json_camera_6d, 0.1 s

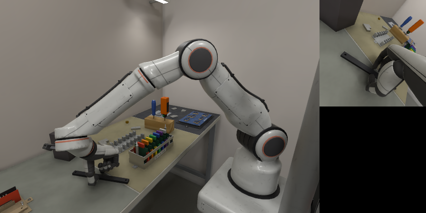R -244 293 699, 0 95 31, 21 -30 93, 11, tips 24 43 153, 25 90 155, 9 61 103, -14 57 91, -30 56 83. Base. Camera 494, -1 -95 -30
{"arm": {"position": [-0.244, 0.293, 0.699], "rotation": [-0.977, -0.061, 0.202, 0.211, -0.303, 0.929], "gripper": 0.011, "thumb": [0.024, 0.043, 0.153], "index": [0.025, 0.090, 0.155], "middle": [0.009, 0.061, 0.103], "ring": [-0.014, 0.057, 0.091], "little": [-0.030, 0.056, 0.083]}, "base": [0.000, 0.000, 0.000]}

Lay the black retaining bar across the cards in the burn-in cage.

{"arm": {"position": [-0.245, 0.301, 0.701], "rotation": [-0.978, -0.063, 0.200, 0.210, -0.302, 0.930], "gripper": 0.013, "thumb": [0.024, 0.042, 0.154], "index": [0.024, 0.092, 0.155], "middle": [0.009, 0.061, 0.105], "ring": [-0.015, 0.057, 0.093], "little": [-0.029, 0.055, 0.084]}, "base": [0.000, 0.000, 0.000]}
